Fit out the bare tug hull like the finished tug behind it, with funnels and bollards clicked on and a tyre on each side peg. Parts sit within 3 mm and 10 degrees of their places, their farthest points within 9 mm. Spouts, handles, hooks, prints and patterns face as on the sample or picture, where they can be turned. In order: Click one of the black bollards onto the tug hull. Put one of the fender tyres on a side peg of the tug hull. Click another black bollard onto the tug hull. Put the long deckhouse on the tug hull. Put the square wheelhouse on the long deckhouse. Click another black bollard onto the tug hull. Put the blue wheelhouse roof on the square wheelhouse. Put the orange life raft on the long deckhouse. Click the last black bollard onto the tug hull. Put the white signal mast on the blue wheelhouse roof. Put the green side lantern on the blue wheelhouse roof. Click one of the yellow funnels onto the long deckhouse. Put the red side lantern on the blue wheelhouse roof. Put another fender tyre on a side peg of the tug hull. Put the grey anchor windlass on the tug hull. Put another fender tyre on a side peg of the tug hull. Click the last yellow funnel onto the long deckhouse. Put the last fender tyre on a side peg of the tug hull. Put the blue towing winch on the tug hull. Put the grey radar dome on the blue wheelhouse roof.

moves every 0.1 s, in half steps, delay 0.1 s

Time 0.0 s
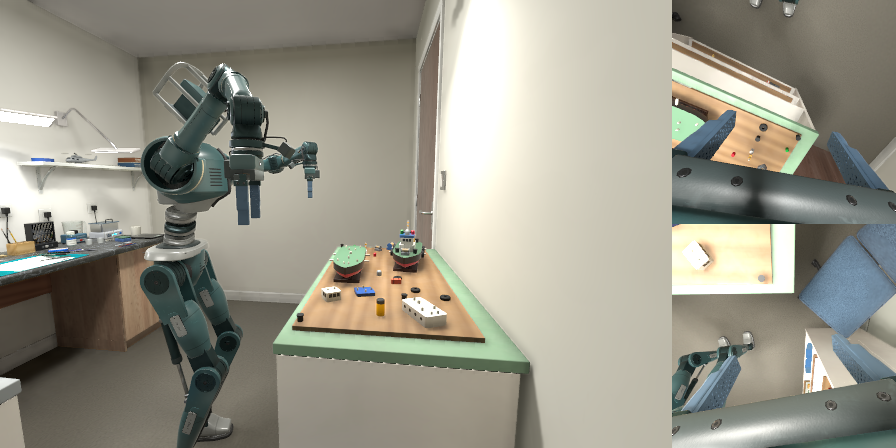C508 R455522409500600500508500400110e425435470 L469517604500600500493500600110e419477658

hold
L508504506500494500500
L520512513498482499460
L532530520498466499460
L542550526495448497460
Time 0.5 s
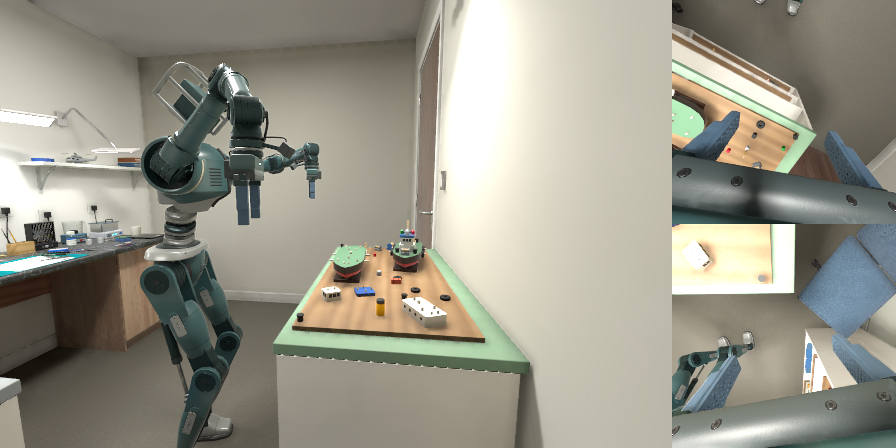C508 R455522409500600500508500400110e425435470 L473520606501600499480501598092e420478658

L543562528495438497460
L540562527493434498460
L537556523493434498460
L537552523494434500467
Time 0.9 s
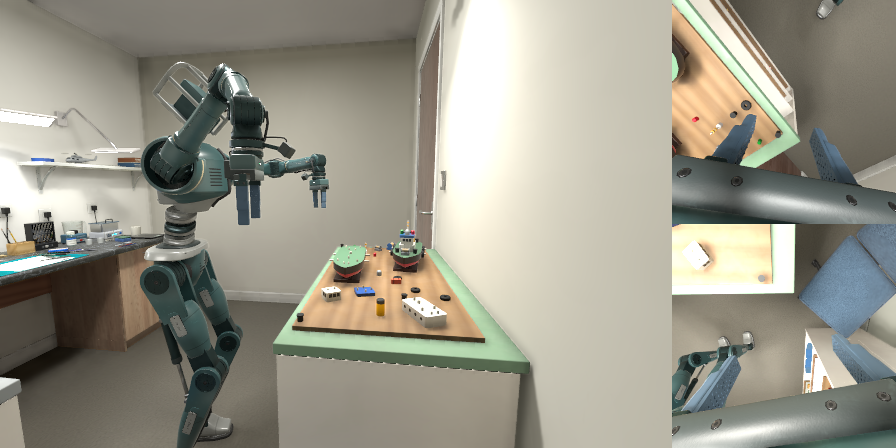C508 R455522409500600500508500400110e425435470 L482532612503600495438506578056e420484658

L535552524492434500500
L535552522492434500500
L533550522492434500500
L532548520490434501500
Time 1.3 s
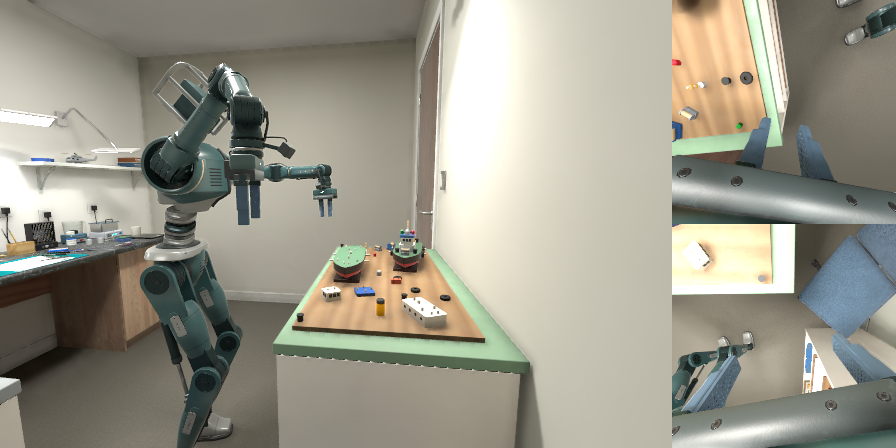C508 R455522409500600500508500400110e425435470 L489543616506599491408509539032e421489657

L535548522490434501500e508518492
L537550521490434503500e511516487
L537552521490436503500
L537554523488436503500
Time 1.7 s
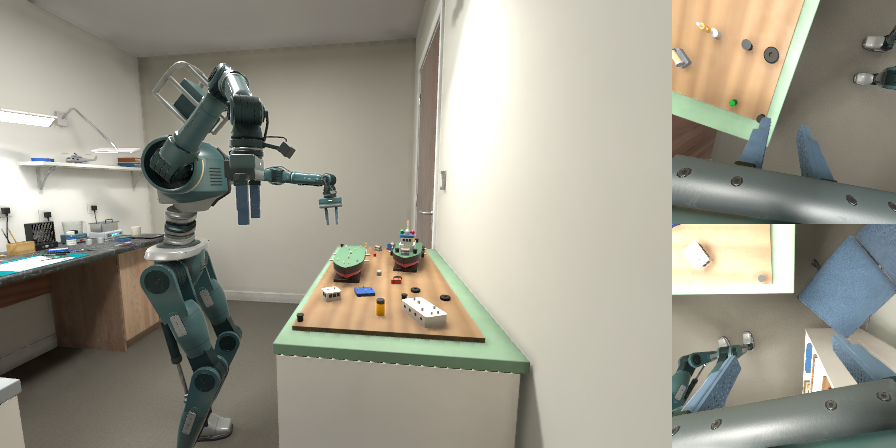C508 R455522409500600500508500400110e425434470 L497554621509599487401508492032e422494655

L538558525489436505500
L540564527489436505500
L537562523490446503500
L527556518492460502500
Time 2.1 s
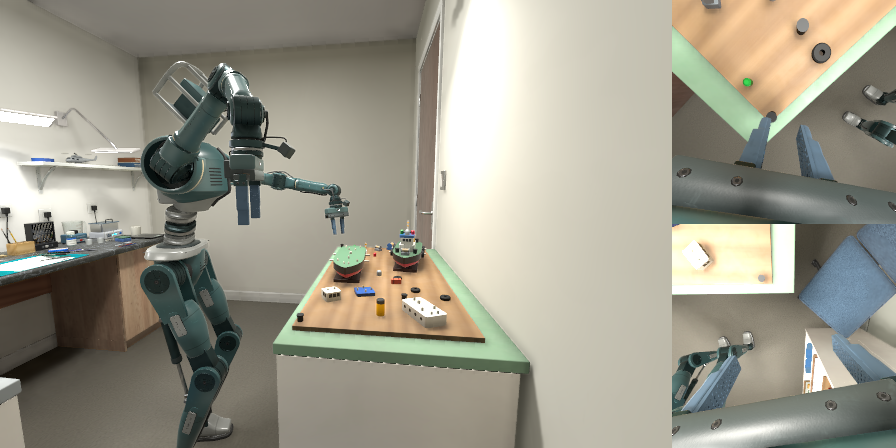C508 R455522409500600500508500400110e425434470 L505567626511598484414501449032e426501649

L515536509496478501500
L505516503498490501500
L502502501
hold
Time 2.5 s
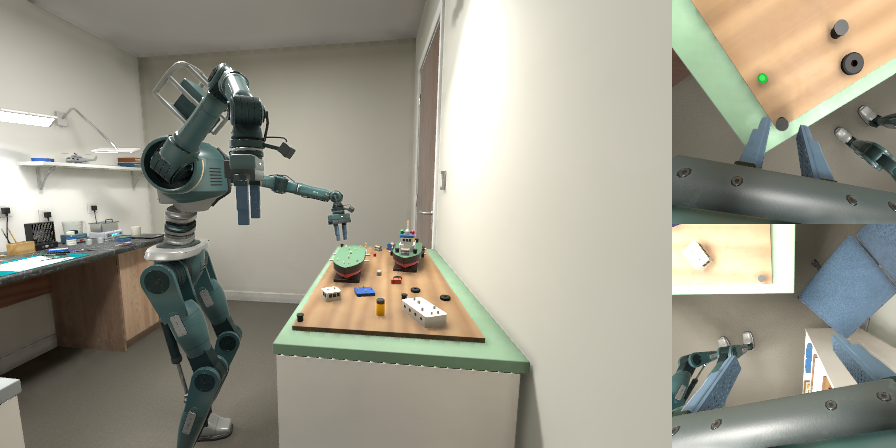C508 R455522409500600500508500400110e425434470 L507572627512598483420499440032e427503646

hold
L499506498
L502518499
L502528499
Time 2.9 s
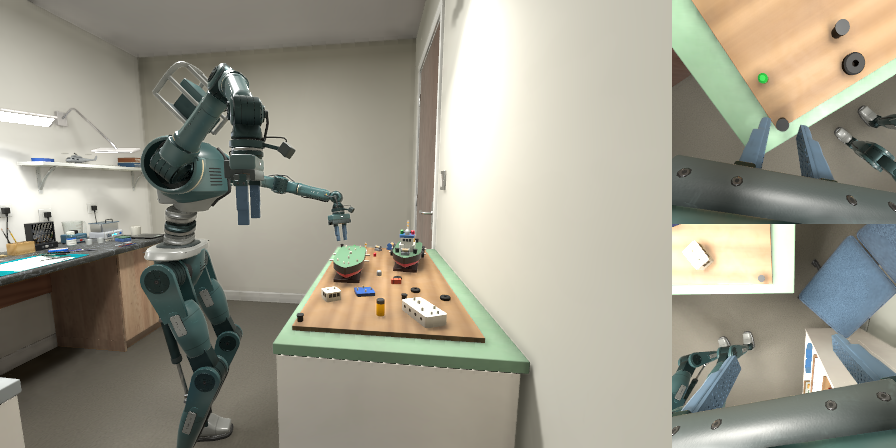C508 R454522409500600500508500400110e425434470 L507573627513598483420500440032e427504646

L502530499
L502524499
L500518500
L500510500
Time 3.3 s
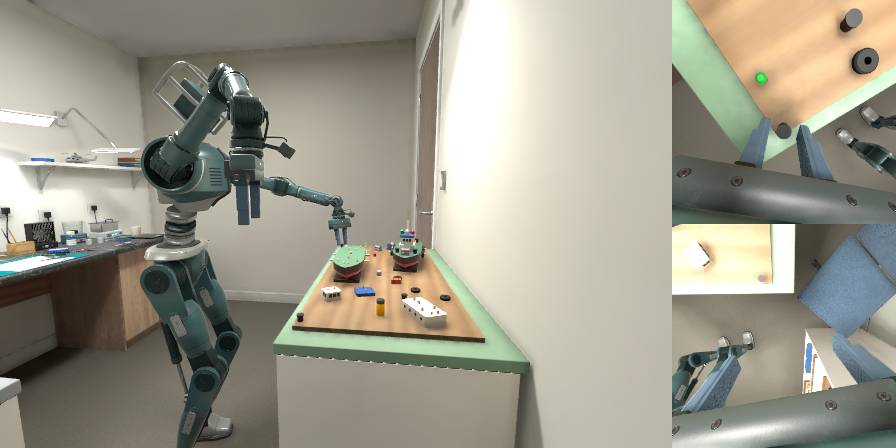C508 R455522409500600500508500400110e425434470 L508578627512598483420499440032e428506643

L500504500
hold
L500500500500502500468
hold
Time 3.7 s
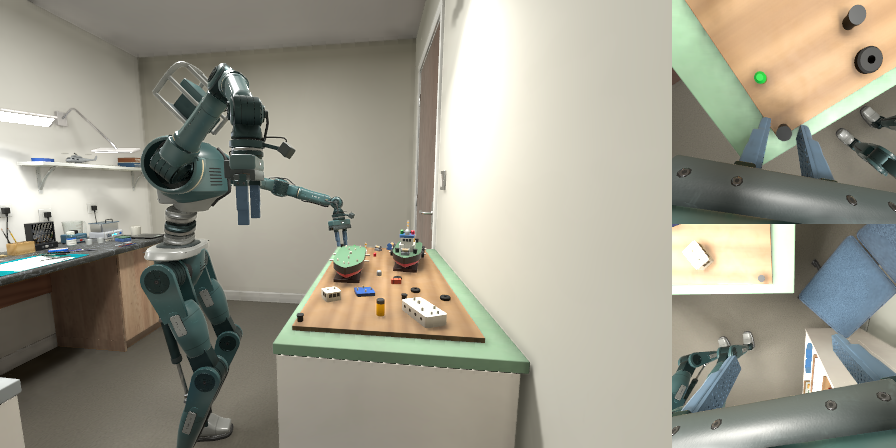C508 R455522409500600500508500400110e425434470 L508579627512598483420500440031e428507643

L500500500500500500500
hold
hold
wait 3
L499482490
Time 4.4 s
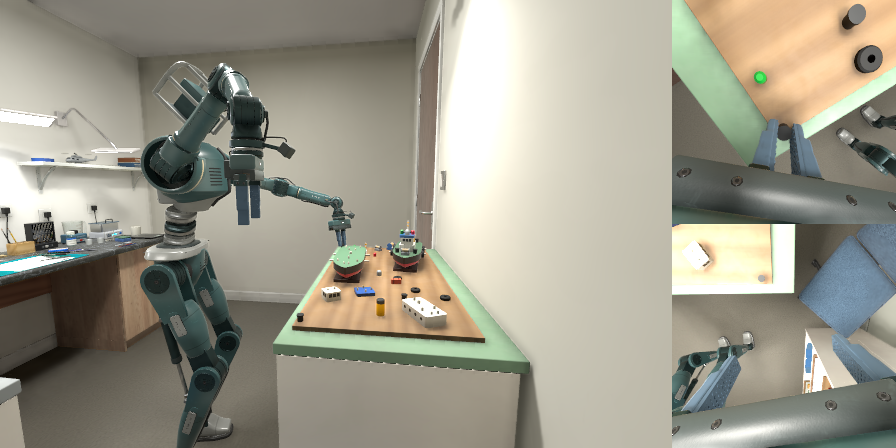C508 R455522409500600500508500400110e425434470 L508579627512598483420500440016e428507643

L502466475500498500500
L502462446500496500500
L503470417500492500500
L503472396500490500500
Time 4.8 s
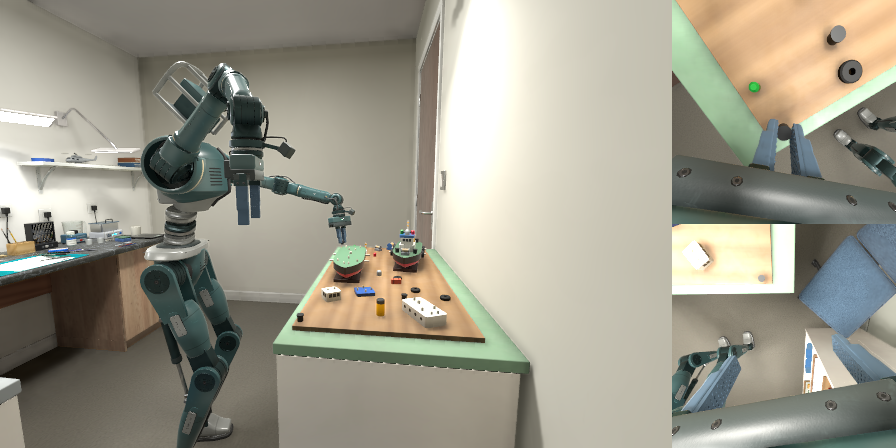C508 R454522409500600500508500400110e425434470 L508573619513598483421500439016e429504643

L504474389500490500500
L504474389500490500500
L502474390500488500500
L502474390500486500500
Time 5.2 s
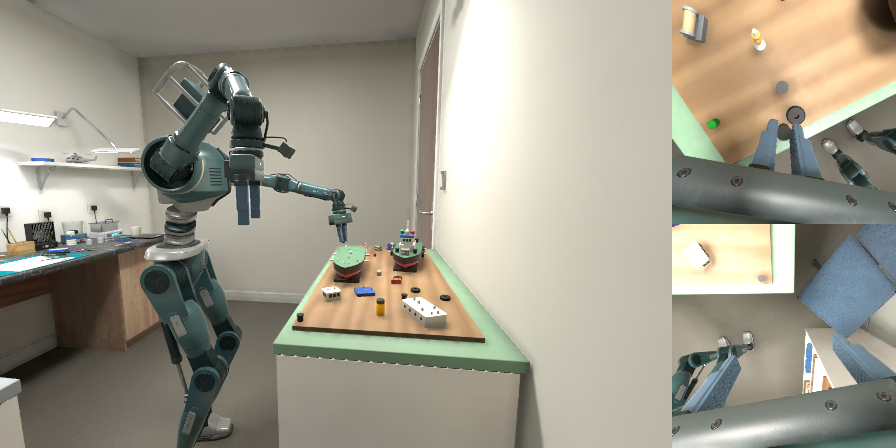C508 R455522409500600500508500400110e425434470 L509568596514598484426500432016e434501634

L504474389500486500500
L504474391500488500500
L504472391500488500500
L503474394500490500500
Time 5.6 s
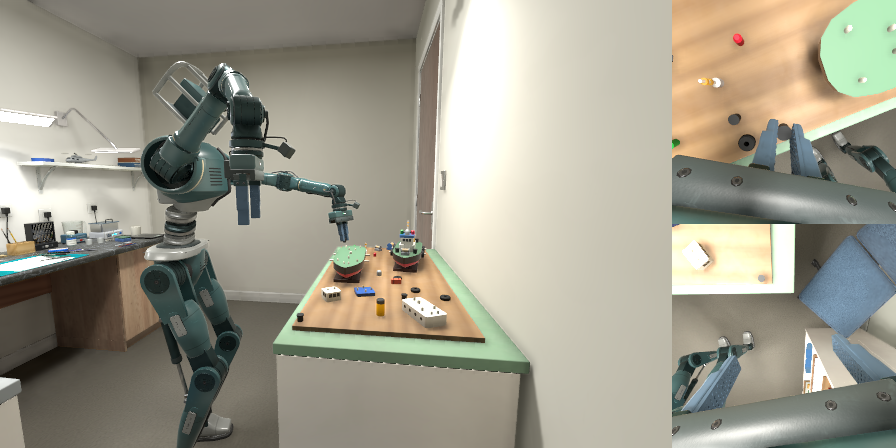C508 R455522409500600500508500400110e425434470 L509562573515598486433500426016e439499619

L502480400500492500500
L504492420499494498500
L502506446498496499500
L501510473
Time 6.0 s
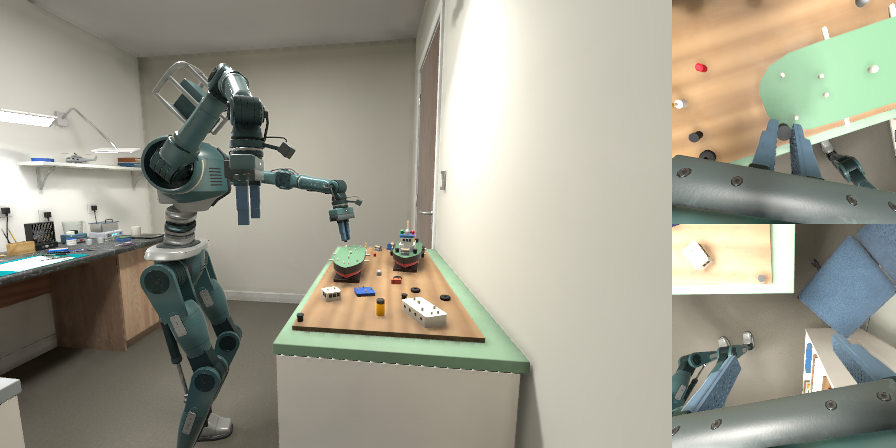C508 R455522409500600500508500400110e425434470 L510559554516598487437500422016e441498605

hold
hold
hold
L500504500
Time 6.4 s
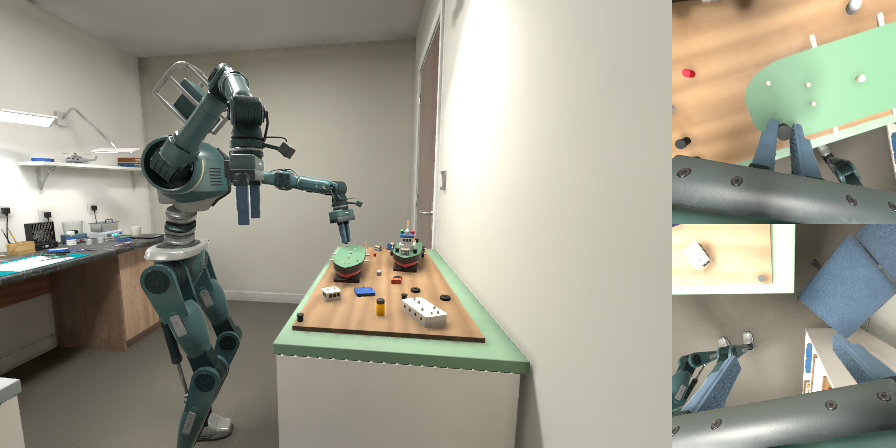C508 R455522409500600500508500400110e425434470 L510560552516598486438499422016e440498603

L500510500
L500514500
L498516501
L498518501
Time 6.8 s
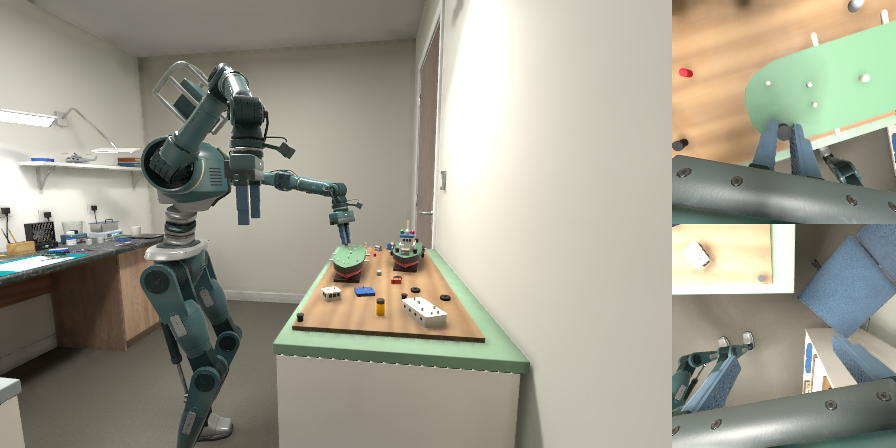C508 R455522409500600500508500400110e425434470 L510563552516598486438499422016e440499603

L498520501
L496520501
L494528502
hold
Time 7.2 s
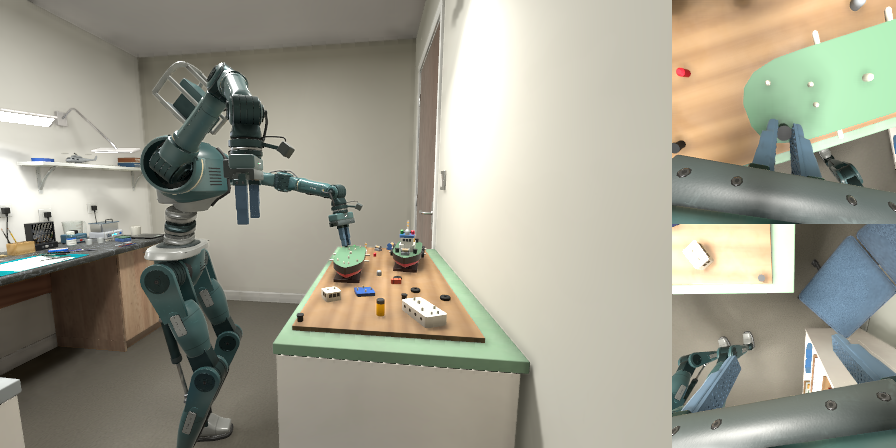C508 R454522409500600500508500400110e425434470 L510564552518597486438500422016e440500604

L494528502
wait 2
L496512501501500502500
L498500501
L500496500500500500500
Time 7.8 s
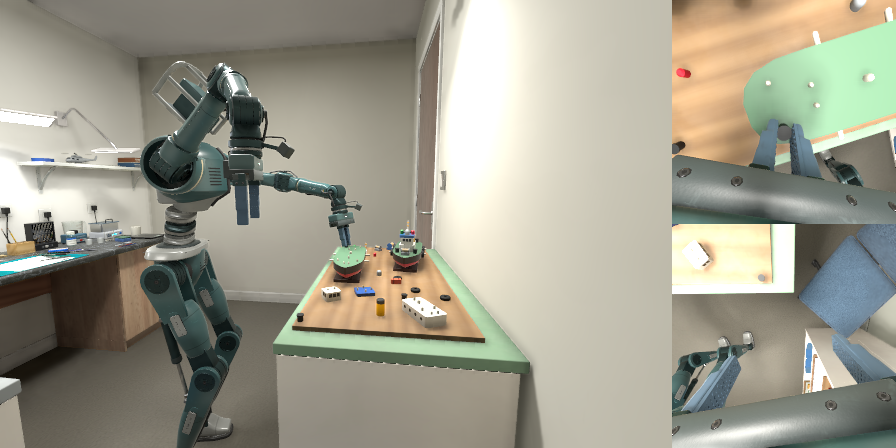C508 R454522409500600500507500400110e425435470 L510564552518597486438500422016e440500604

hold
hold
hold
L500496500500500500510
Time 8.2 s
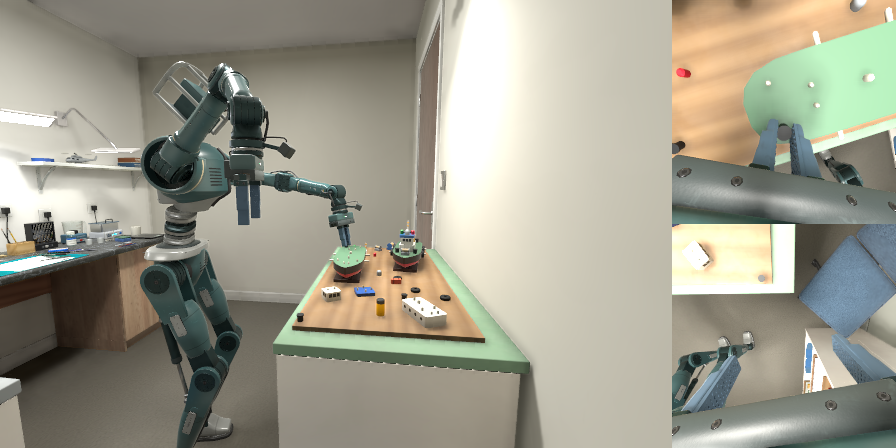C508 R455522409500600500508500400110e425434470 L510564552518597486438500422016e440500604

L500496500500500500507
hold
hold
L501498502500500500508
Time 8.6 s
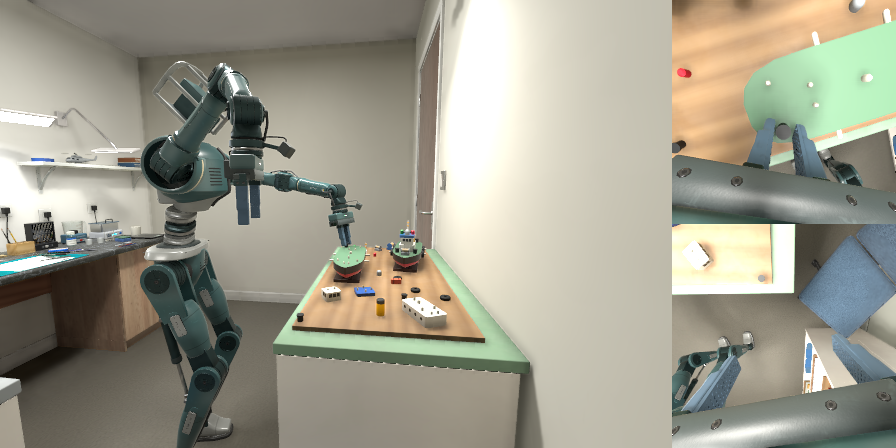C508 R454522409500600500508500400110e425434470 L510563552518597486438500422023e440500604

L499482504
L499466511499502498500
L499474535492506494500
L497494561483510490513
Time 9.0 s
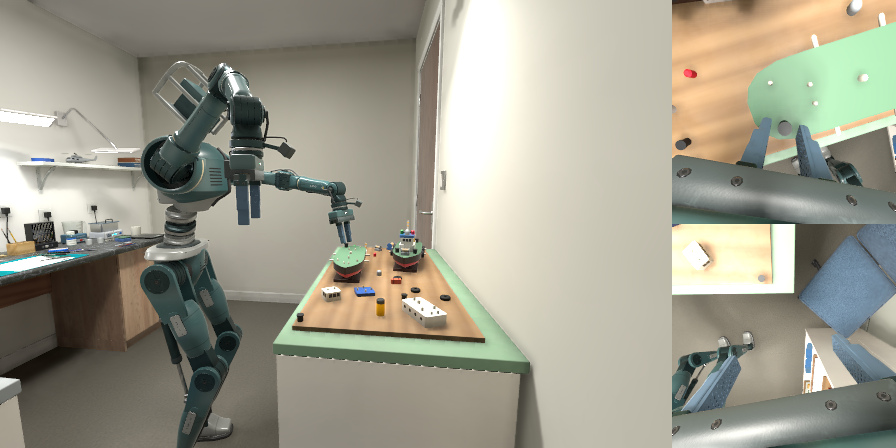C508 R455522409500600500508500400110e425434470 L510559553518597485437500422031e440498607

L496510571476514486500
L495516567475516482500
L496522561474516480500
L496522557474514480500
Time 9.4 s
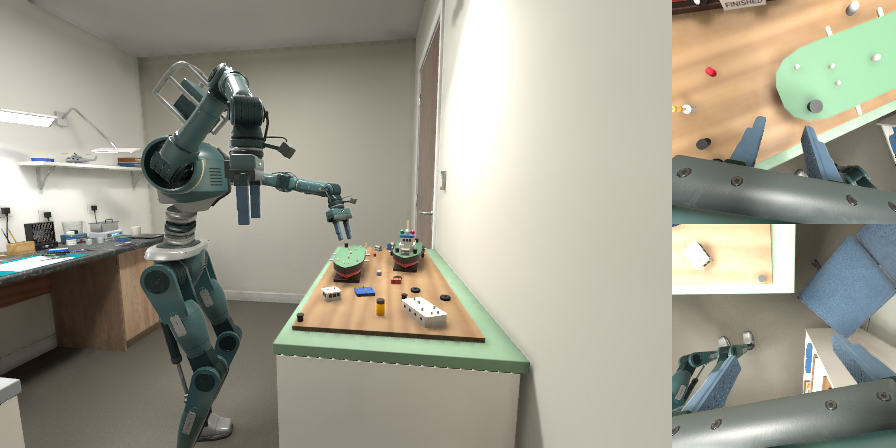C508 R455522409500600500508500400110e425434470 L509560567526591469430496428044e436502629

L498522554474514480500
L498522554474514480500
L498522556476514479500
L499522558475514478500
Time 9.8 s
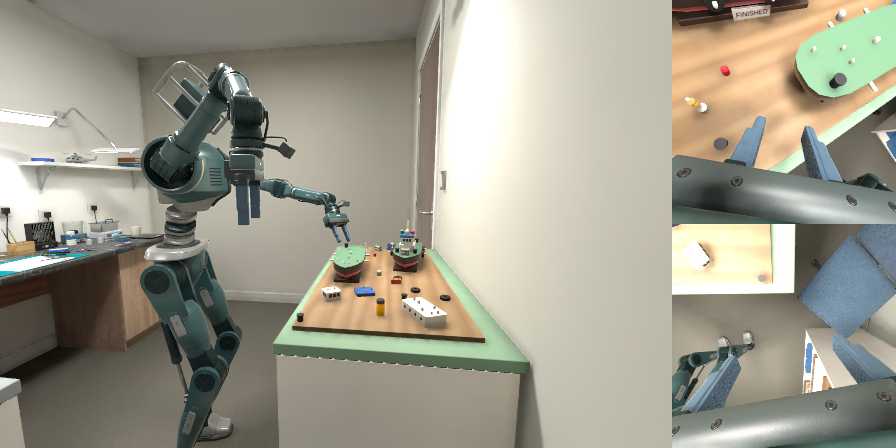C508 R455522409500600500508500400110e425434470 L509565580536577448422494438044e424512647

L498526563477512477500
L498530563480510478500
L499530550483508482500
L499530533488506487500
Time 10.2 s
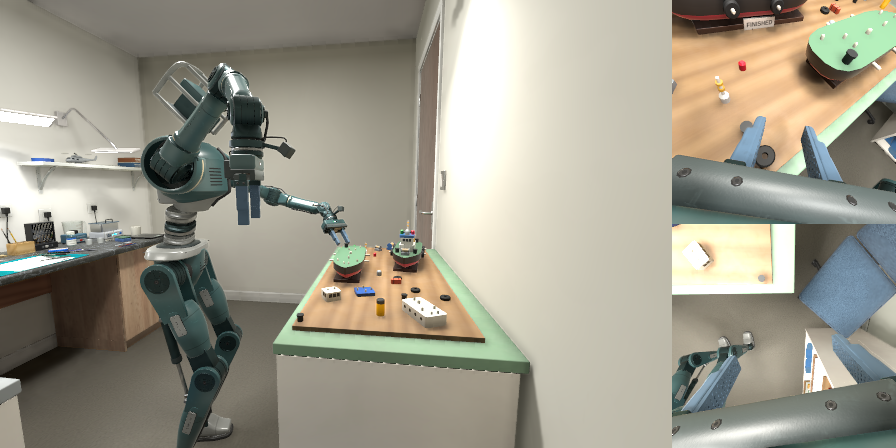C508 R455522409500600500508500400110e425434470 L508570593542561433416498445044e414523652

L498520515
hold
hold
L499512498
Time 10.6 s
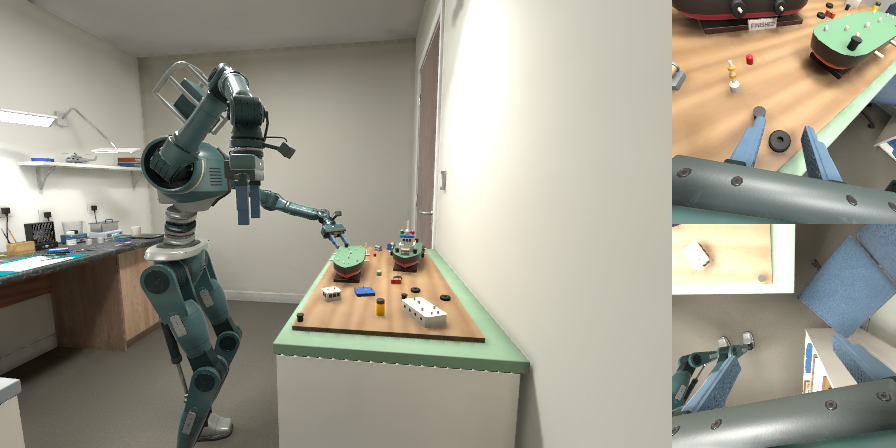C508 R455522409500600500508500400110e425434470 L508574596543557430415500447044e413525651

L500522500500502500500
L500524500
L502516499
hold
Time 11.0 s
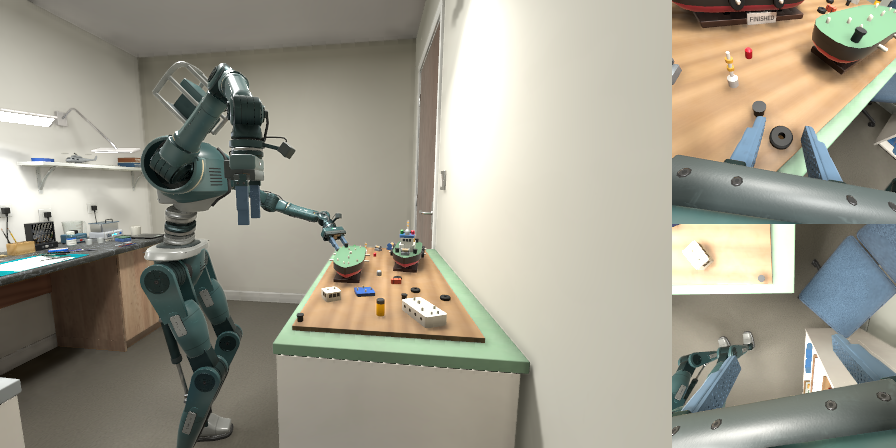C508 R455522409500600500508500400110e425434470 L508577596543557430415500448044e414527649

L500504500
hold
L500500500500500500460
L500500500500500500460
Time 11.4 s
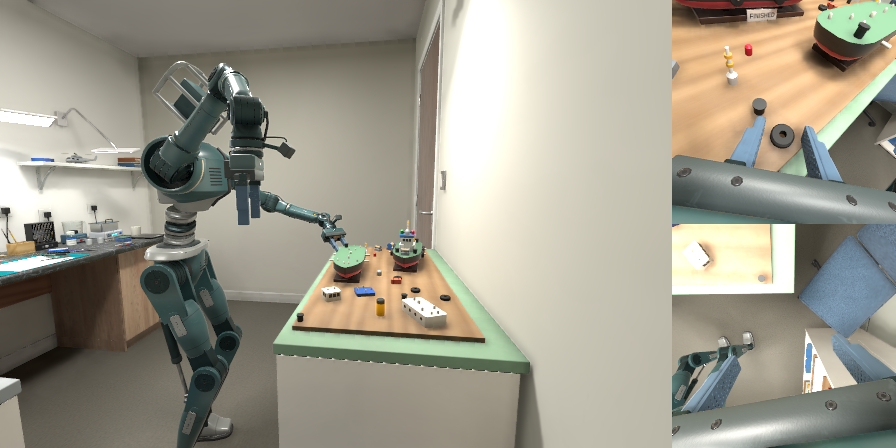C508 R455522409500600500508500400110e425434470 L508578596543557430415500448044e414527649

L500500500500500500460
L500500500500500500466
hold
hold
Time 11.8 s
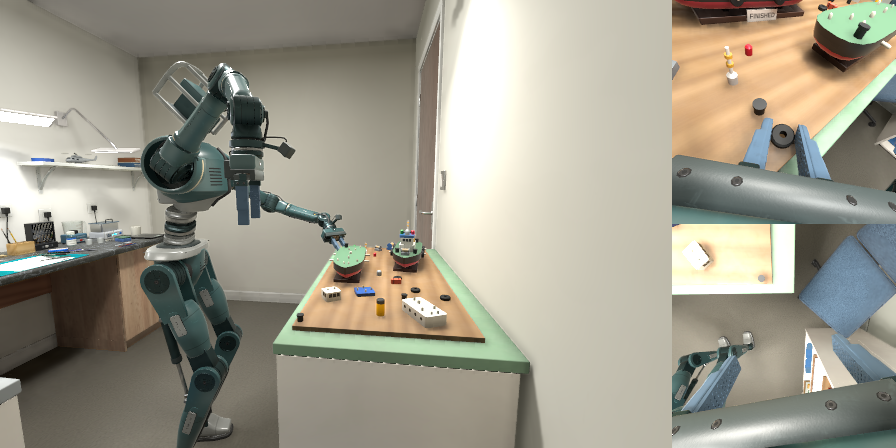C508 R455522409500600500508500400110e425434470 L508578596543557430415500448027e414527649

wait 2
L499478498
L498454492501500498500
L492432471506506490500
L486426446511516480500
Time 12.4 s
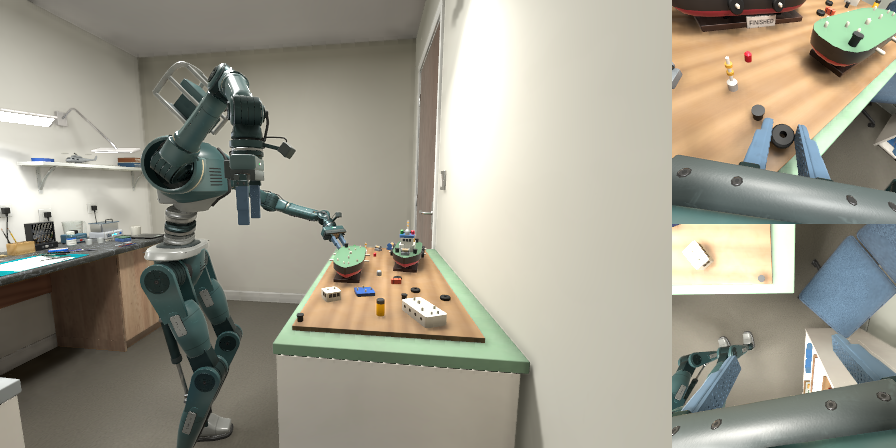C508 R455522409500600500508500400110e425434470 L508572595543557430415502448027e413524652

L480438423521526470500e510466516
L476456409529532459500
L475474405531536454500
L475482407531538454500
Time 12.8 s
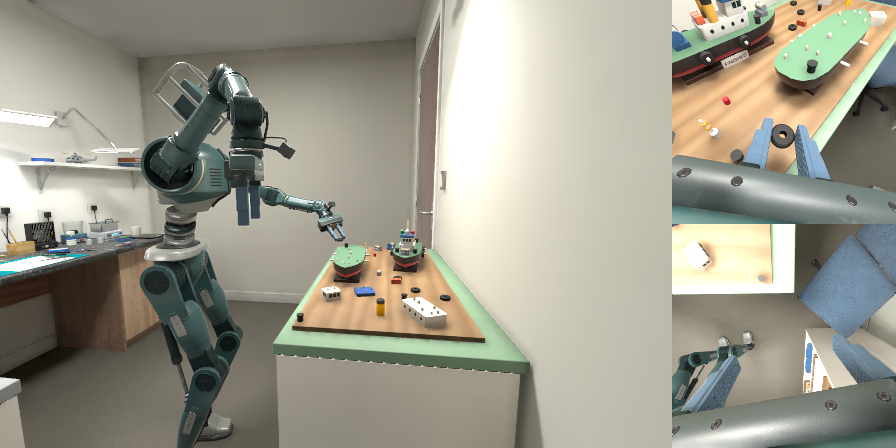C508 R454522409500600500507500400110e425435470 L504561581544558431410525464027e415519654

L476492411533538454500
L477496415533538454500
L478502419534538456500
L479502421534538456500
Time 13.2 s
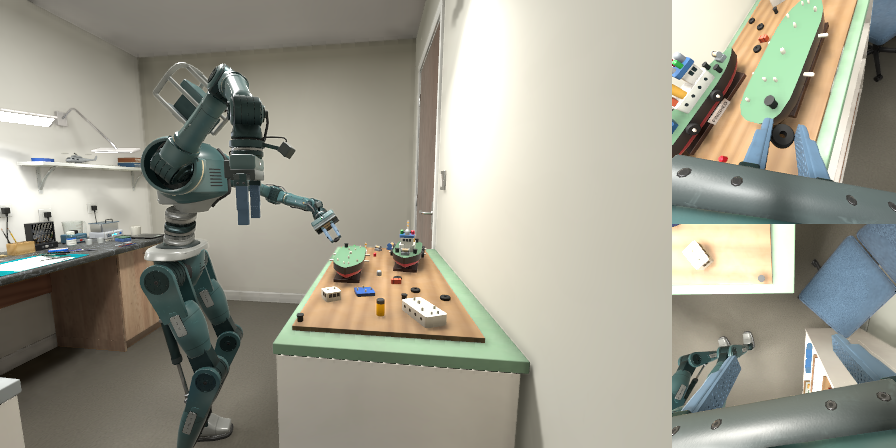C508 R455522409500600500508500400110e425435470 L499559559545560434422563503027e422516647

L479502421534538456500
L480502418534538456500
L480504416534538456500
L479504414534538456500
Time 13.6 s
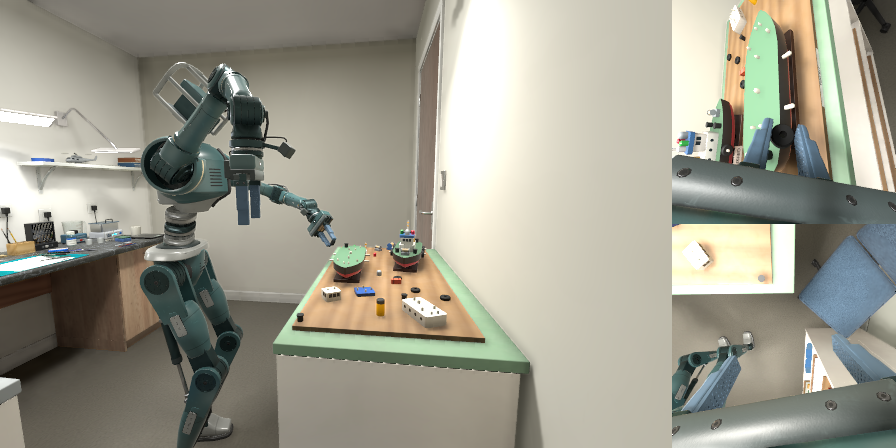C508 R455522409500600500508500400110e425435470 L495559542547561436452578540027e428516638

L478504411536538457500
L479506406536538457500
L480518408533536460500
L480536418528532466500
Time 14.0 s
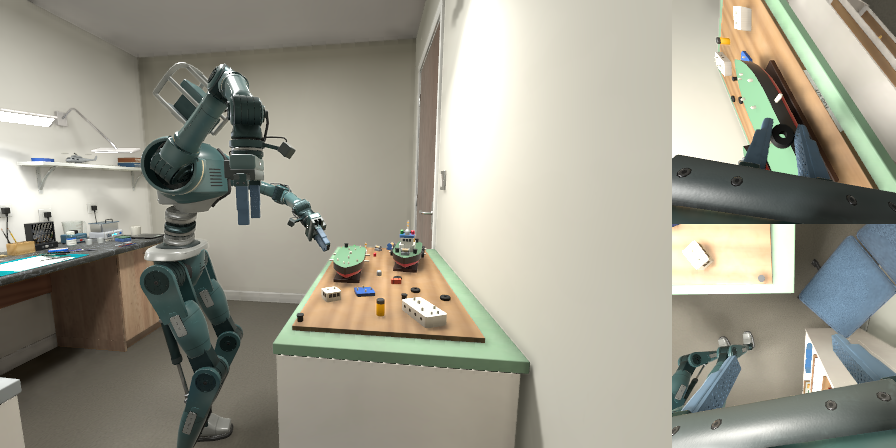C508 R455522409500600500508500400110e425435470 L490561523549562439492573568027e434515622

L492546448519522478500
L505546478508510492500
L508530498501502498500
hold
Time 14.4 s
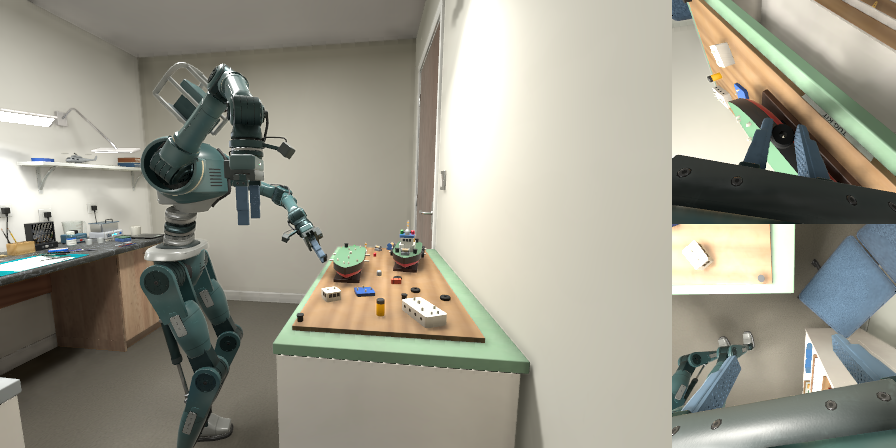C508 R455522409500600500508500400110e425435470 L489569514549563440510564576027e435517614

L501500502500500500500
hold
hold
L504498501
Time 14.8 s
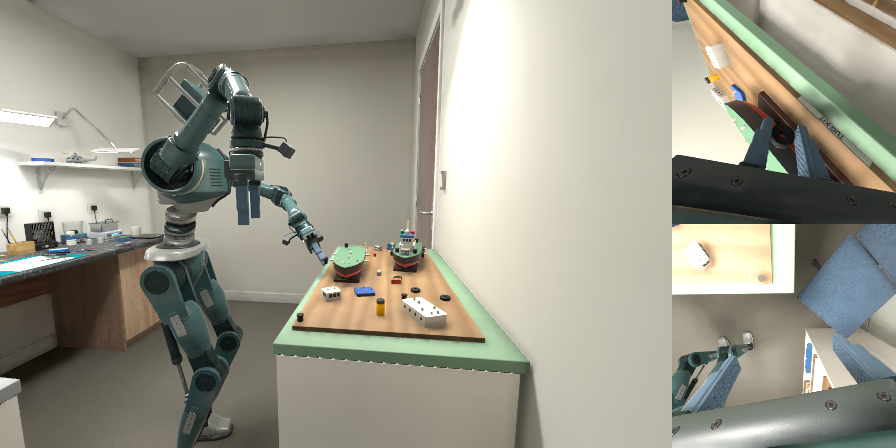C508 R455522409500600500508500400110e425435470 L490570514549563440511564576027e435518614

L510498499
L514498498
L516500498
L520500499501500502500
